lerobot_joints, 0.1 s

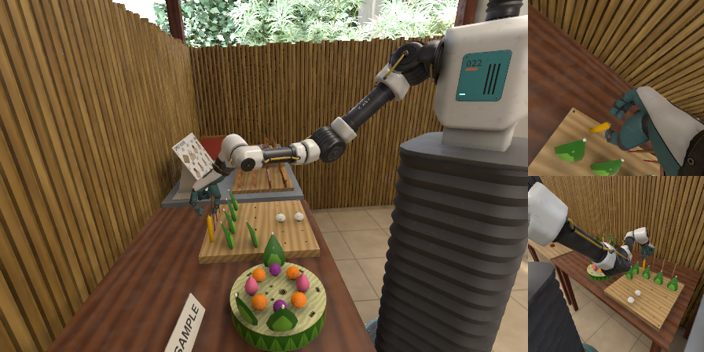R joints 26 33 66 11 -62 31, 530 -558 119, 0 0 -100, 77 -64 0, 28, tips 15 25 124, 24 68 125, 6 68 125, -10 40 66, -21 39 60. Torso joints 448. Base. Camera 888 131 493, -62 -71 -33, -74 67 -4
{"j1.pos": 26.2, "j2.pos": 32.5, "j3.pos": 65.6, "j4.pos": 10.6, "j5.pos": -62.2, "j6.pos": 30.9, "grip.pos": 29, "thumb_x.pos": 14.9, "thumb_y.pos": 25.4, "thumb_z.pos": 124.4, "index_x.pos": 23.9, "index_y.pos": 67.9, "index_z.pos": 125.1, "middle_x.pos": 6.4, "middle_y.pos": 68.3, "middle_z.pos": 125.2, "ring_x.pos": -9.7, "ring_y.pos": 40.2, "ring_z.pos": 66.0, "little_x.pos": -21.4, "little_y.pos": 38.8, "little_z.pos": 59.7, "t1.pos": 447.5, "forward.pos": 0.0, "left.pos": 0.0, "turn_left.pos": 0.0}

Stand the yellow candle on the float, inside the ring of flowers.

{"j1.pos": 26.2, "j2.pos": 32.2, "j3.pos": 65.0, "j4.pos": 10.2, "j5.pos": -61.6, "j6.pos": 31.0, "grip.pos": 29, "thumb_x.pos": 15.1, "thumb_y.pos": 26.2, "thumb_z.pos": 124.4, "index_x.pos": 23.9, "index_y.pos": 67.7, "index_z.pos": 125.2, "middle_x.pos": 6.4, "middle_y.pos": 68.1, "middle_z.pos": 125.2, "ring_x.pos": -9.8, "ring_y.pos": 40.3, "ring_z.pos": 65.4, "little_x.pos": -21.2, "little_y.pos": 38.5, "little_z.pos": 58.9, "t1.pos": 447.5, "forward.pos": 0.0, "left.pos": 0.0, "turn_left.pos": 0.0}
